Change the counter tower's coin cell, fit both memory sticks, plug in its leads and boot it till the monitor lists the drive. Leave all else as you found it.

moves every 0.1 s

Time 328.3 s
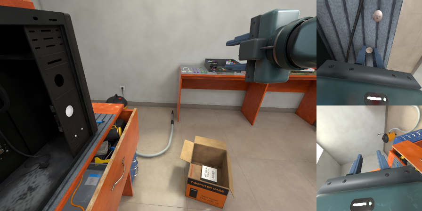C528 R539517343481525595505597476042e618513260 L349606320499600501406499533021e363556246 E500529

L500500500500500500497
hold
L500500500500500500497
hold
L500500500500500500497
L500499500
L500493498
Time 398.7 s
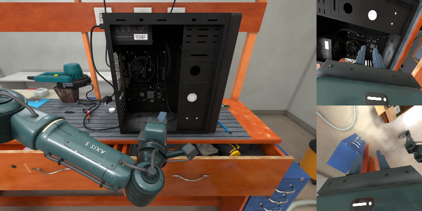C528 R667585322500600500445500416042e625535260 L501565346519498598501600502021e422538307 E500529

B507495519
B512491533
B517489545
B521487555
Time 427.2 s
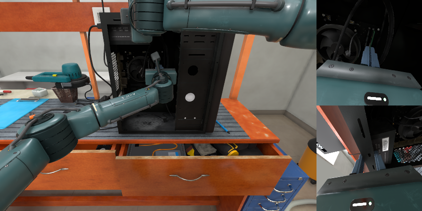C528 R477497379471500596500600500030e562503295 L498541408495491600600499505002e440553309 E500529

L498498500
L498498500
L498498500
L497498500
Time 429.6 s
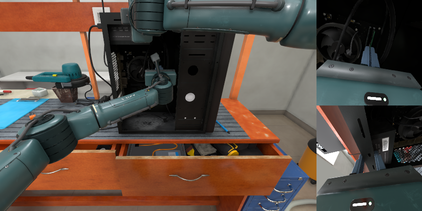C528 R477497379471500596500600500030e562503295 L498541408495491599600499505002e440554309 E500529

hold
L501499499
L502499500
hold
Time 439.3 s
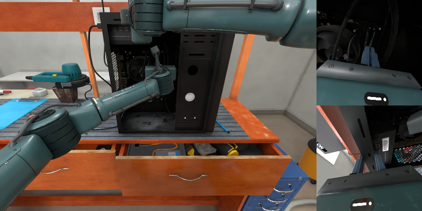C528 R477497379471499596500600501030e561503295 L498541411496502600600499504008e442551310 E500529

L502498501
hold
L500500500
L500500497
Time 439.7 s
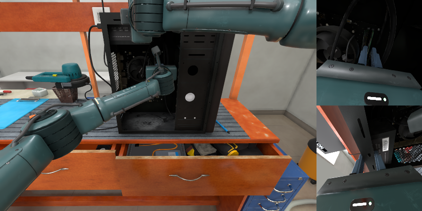C528 R477497379471499596500600501030e561503295 L498540411495500600600499505012e443551309 E500529

L500500493
L500500490
L501500490
L501500493
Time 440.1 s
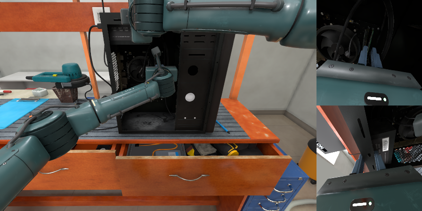C528 R477497379471499596500600501030e562503295 L499540407495500600600499505012e440551310 E500529

hold
hold
hold
L499498496501503500500
L498496492502506501487
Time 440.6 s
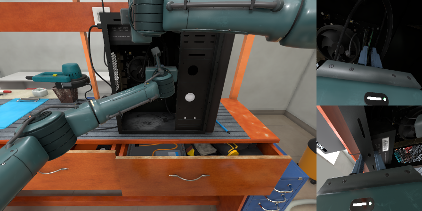C528 R477497379471499596500600501030e561503295 L498540407497500600600499503012e439552309 E500529

L498494495
L500493500
L501492502
L500493503
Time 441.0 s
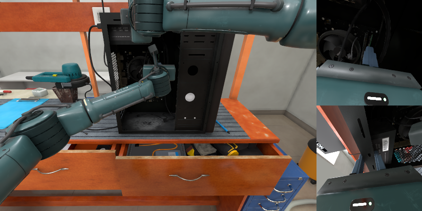C528 R477497379471499596500600501030e561503295 L498538406500499600600500500000e436551309 E500529

L500495504
R500499499 L500498505
R500501498 L500500505
R500504496 L500500505
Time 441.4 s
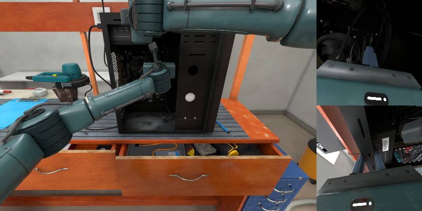C528 R477497379471499596500600501030e562503295 L498537408500499600600500500000e438550310 E500529

R499505496 L501499504
L500499506
hold
R499504496
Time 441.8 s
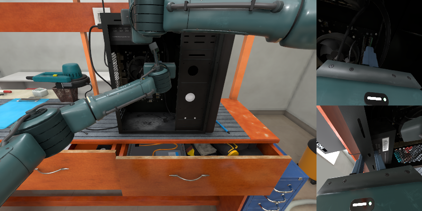C528 R477497379471499596500600501030e562503295 L499537409501499600600500499000e439550310 E500529

R500502497 L498499502
R500499499 L498499497
R500498500 L498499493
L500500490
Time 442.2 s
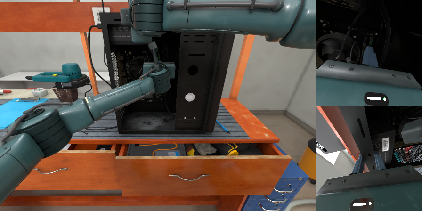C528 R477497379471499596500600501030e562503295 L498536407500499600600500500000e437550310 E500529

L500500493
hold
hold
hold
L499508493
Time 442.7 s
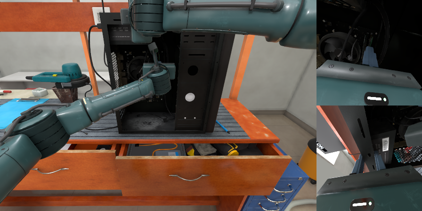C528 R477497379471499596500600501030e562503295 L498536406500499600600500500000e436551310 E500529

L498518487500500500531
L497526487
L497529492
L497531499
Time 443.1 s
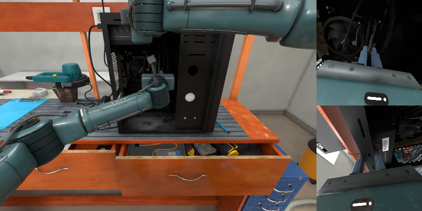C528 R477497379471499596500600501030e562503295 L497547401500499600600500500017e432557309 E500529

L498528506
L499517511
L500507513
L500501512
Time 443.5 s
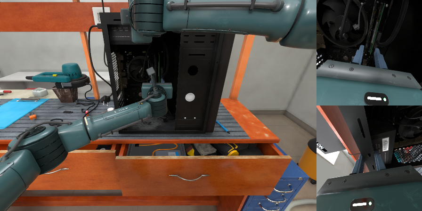C528 R477497379471499596500600501030e562503295 L496555405500499600600500500031e433561308 E500529

L500499511500501500491
L501499508
L501499506
hold
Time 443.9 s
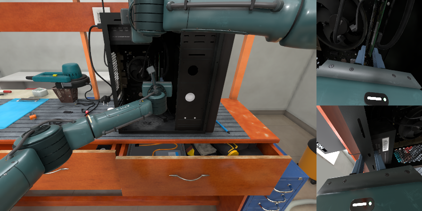C528 R477497379471500596500600500030e562503295 L496555409501499600600500499022e436560309 E500529

hold
L500499503500500500494
hold
hold
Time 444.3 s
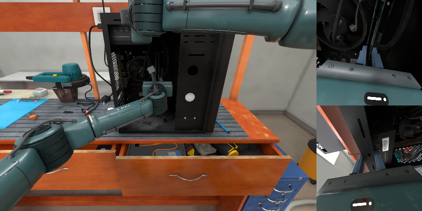C528 R477497379472500596500600500030e561503295 L497555409501499600600500499016e436560309 E500529

hold
L499499500
L499500495
L499500490500500500503
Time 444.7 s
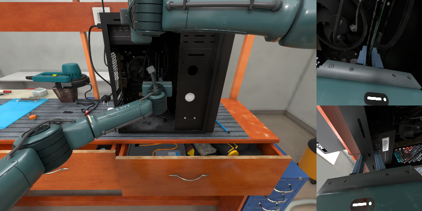C528 R477497379472500596500600500030e561503295 L496555408501499600600500499016e435560308 E500529

L500499488500500500503e492498500
L501499490
hold
hold
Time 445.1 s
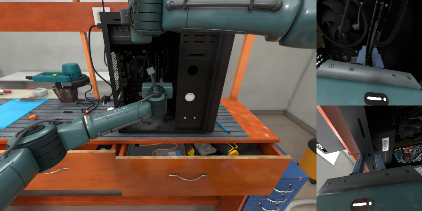C528 R477497379471500596500600500030e561503295 L496555404501499600600500499019e433560308 E500529

hold
hold
hold
hold
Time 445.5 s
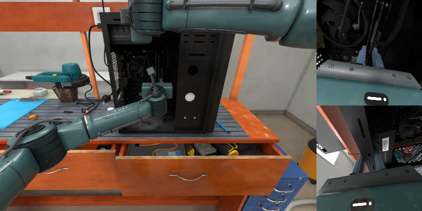C528 R477497379471500596500600500030e561503295 L496555405501499600600500499019e433560308 E500529

hold
L501499499
hold
hold
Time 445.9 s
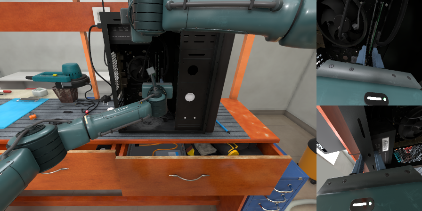C528 R477497379471500596500600500030e561503295 L497555404501499600600500499019e433560308 E500529

hold
hold
L499498489501500500505
L497496477
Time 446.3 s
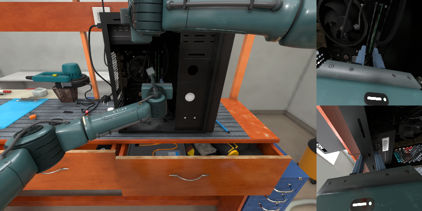C528 R477497379471500596500600500030e561503295 L496554401501498600600500499024e432560308 E500529

L494495463
L493494455500500498500
L493494458500500492500
L493494466500500484500
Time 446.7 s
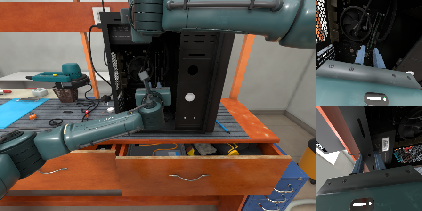C528 R477497379471500596500600500030e561503295 L493552384501498600600491499024e422562306 E500529

L493496474500500475500
L492496481500500468500
L492495484500500465500
L493495485500500464500
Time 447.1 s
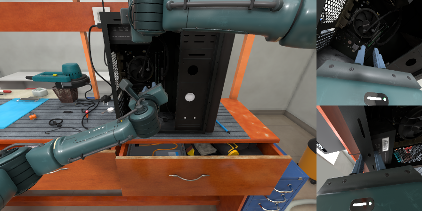C528 R477497379471500596500600500030e561503295 L489550376501499600584446498024e419571303 E500529

L494496488500500464500
L496497491500500464500
L497497494500500464500e507519493
L498496496500500464500
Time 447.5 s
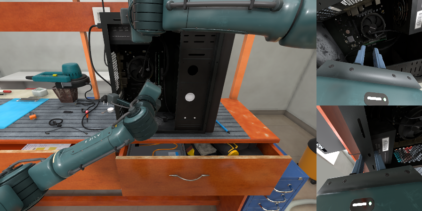C528 R477497379471500596500600500030e561503295 L487549372500499600543410499024e421581299 E500529

L497496498500500464500
L498497498500500464500
L498497498500500466500
L498497498500501467500
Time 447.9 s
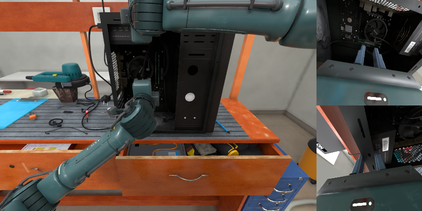C528 R477497379471500596500600500030e561503295 L486548372500499600491400499024e426589296 E500529

L498498500500501466500
L498498502500500464500
L498499504500500465500
L498499505500500465500e518513491
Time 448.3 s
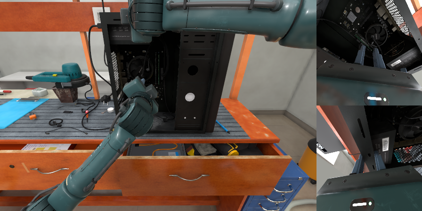C528 R477497379471500596500600500030e561503295 L485547373501500600441419500024e434597291 E500529

L498499505500500464500e519511491
L498499506500500464500
L498500506500500465500
L498500506500501464500
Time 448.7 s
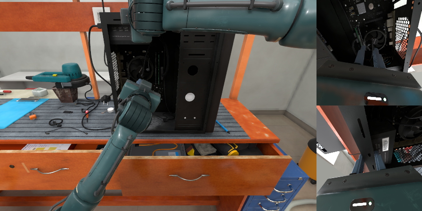C528 R477497379471500596500600500030e561503295 L483547376501500600407462501024e443602287 E500529

L498499508500500464500
L498498510501499465500
L498499512501498466500e525500493
L498499513501498467500e512496501
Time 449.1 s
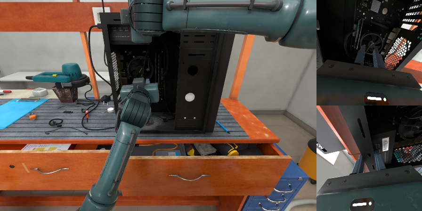C528 R477497379471500596500600500030e561503295 L482547382499499600401514499024e455603283 E500529

L497498514502497467500e501493507
L497498514502497467500e497492509
L499499510502498474500e501494506
L499499507501499482500e502496503
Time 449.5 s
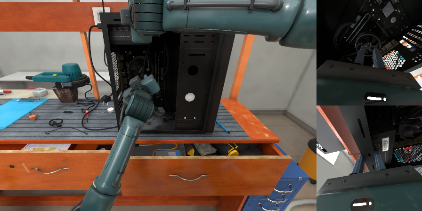C528 R477497379471500596500600500030e562503295 L481547387494498600416554497024e456600286 E500529

L500499503500500491500e501498502
hold
hold
hold
L499498506499501501500
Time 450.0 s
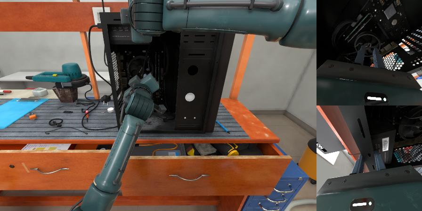C528 R477497379471500596500600500030e561503295 L481547388495498600419558497024e456600286 E500529

L499497513498502502500
L499497514498502502500
L499499513
L499499512
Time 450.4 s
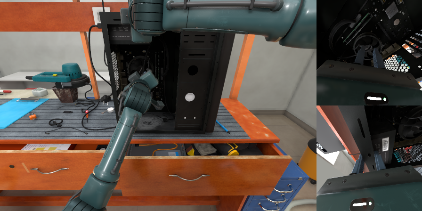C528 R477497379471500596500600500030e561503295 L481546394497501600418557497024e455596290 E500529

L500499511
L500499510
L500499508
L500499504
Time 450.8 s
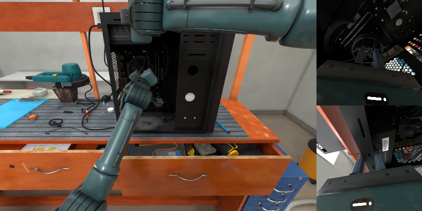C528 R477497379471500596500600500030e561503295 L480546399497501600418557497024e455593292 E500529

hold
hold
L500500499
L499501499500500501476
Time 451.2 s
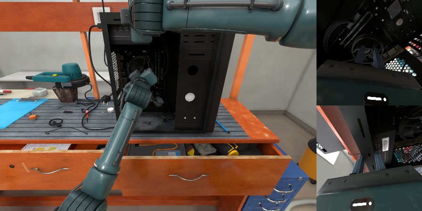C528 R477497379471500596500600500030e561503295 L480546399497501600418557497024e455593292 E500529

hold
L499500500
hold
hold
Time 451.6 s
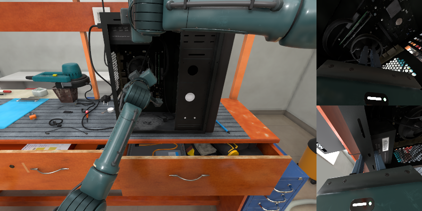C528 R477497379471500596500600500030e561503295 L480546399497501600417556497010e454593292 E500529

hold
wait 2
L499497493500499501500
L497494487501499503500
L496489489501497507500
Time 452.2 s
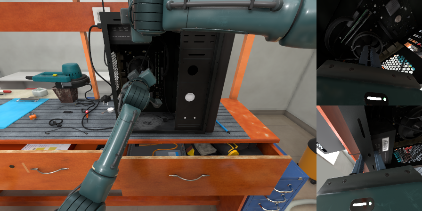C528 R477497379471500596500600500030e561503295 L479545396496500600415553497010e454594291 E500529

L494485494502495512500
L494482497502494516500e491491508
L494482497502494517500
L493481498502494517500
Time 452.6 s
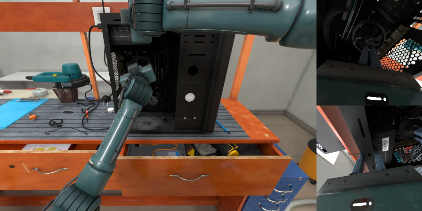C528 R477497379471500596500600500030e562503295 L476538395487495599406532489010e451591294 E500529

L493482499502495516500
L490481503500496516500
L486480507498497516500
L487481508497499514500
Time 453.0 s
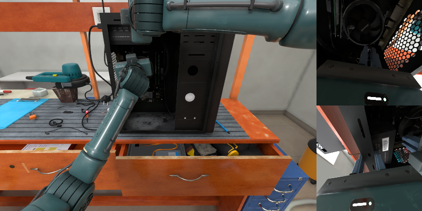C528 R477497379471500596500600500030e562503295 L471530397483493598402509484010e447586299 E500529

L489485507497500511500
L494490503499500506500
hold
hold
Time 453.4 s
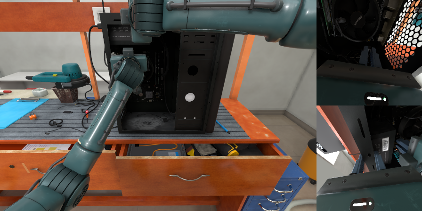C528 R477497379471500596500600500030e562503295 L469527398484493598401501484010e444582301 E500529

hold
hold
L498497510499500500500
L496496521
L496497522
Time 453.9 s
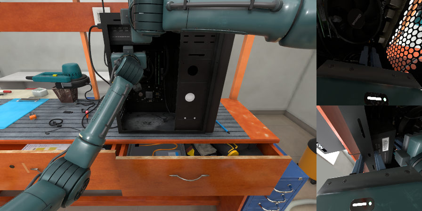C528 R477497379471500596500600500030e561503295 L468526404484494598401501484010e444579303 E500529

L496500518
L498500510
hold
hold
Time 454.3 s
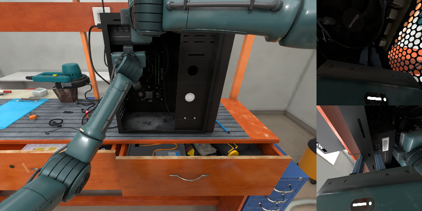C528 R477497379471500596500600500030e561503295 L467526408484494598401501484010e445576304 E500529

hold
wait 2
L500501498497500499500
L500502497494500499500
L500501498
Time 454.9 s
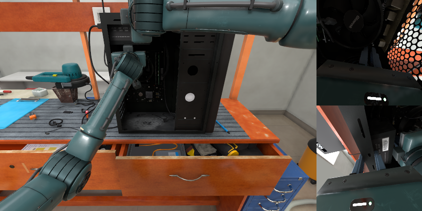C528 R477497379471500596500600500030e561503295 L467527408483499599401501483010e445575304 E500529

hold
L500500501
L500500503
L500499504
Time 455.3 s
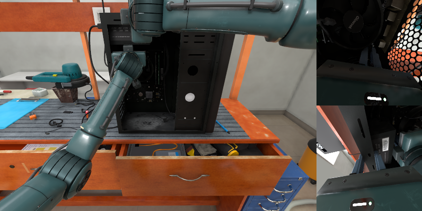C528 R477497379471500596500600500030e562503295 L467527409483499599401501483010e445574304 E500529

L500499503
hold
hold
hold
L501499500
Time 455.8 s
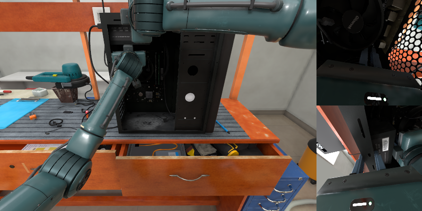C528 R477497379471500596500600500030e562503295 L467527410484499599401501484010e445574304 E500529

L501499502
L500499502
L500499502
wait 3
L500499500
L501499500
L502498500
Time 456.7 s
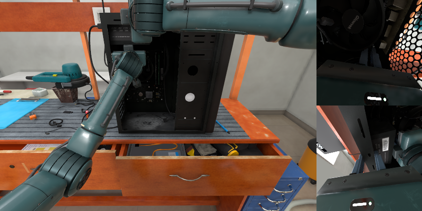C528 R477497379471500596500600500030e562503295 L467527410484500599401501484010e446573305 E500529

L503497500
L503496500
L504495500
L504495500
